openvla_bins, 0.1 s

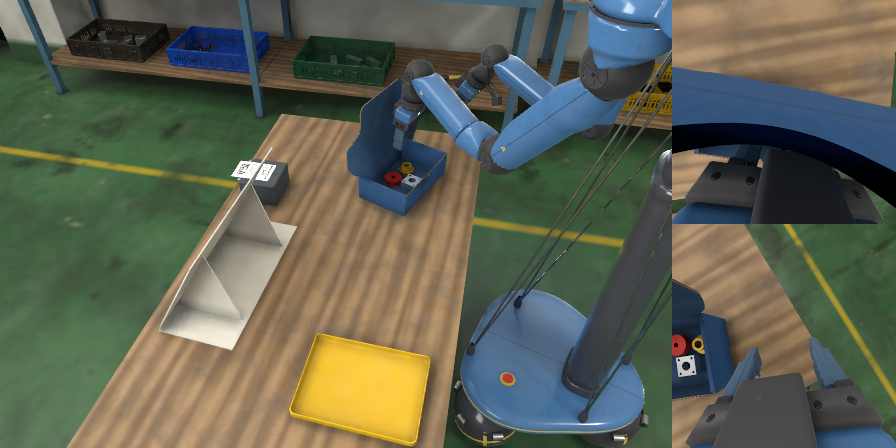R 372 -359 1669, -32 48 81, 59 -57 57, 69. L 198 -246 1555, -9 66 75, 60 -57 57, 50. Base. Camera 1027, -4 -73 -69

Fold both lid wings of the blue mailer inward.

123 123 125 131 126 130 188 117 133 115 134 123 133 142 128 128 128
